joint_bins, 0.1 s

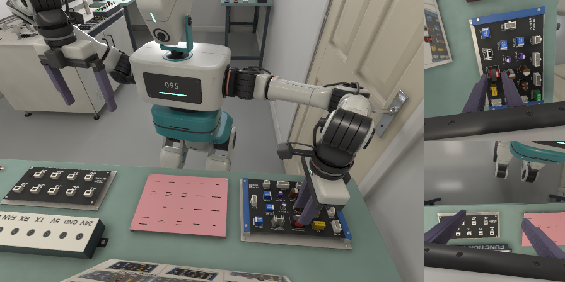R joints 155 36 -114 101 -38 100 -122, 334 -165 241, 0 0 -100, 0 100 0, 128. L joints 110 70 -88 91 -83 110 -58, 435 440 88, 0 0 -100, -98 -18 0, 32. Torso joints 196. Base. Camera 753 302 583, -70 -19 -69, -25 97 -1

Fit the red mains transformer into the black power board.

128 128 128 128 128 128 128 255 149 127 115 128 136 134 130 144 127 128 128 128
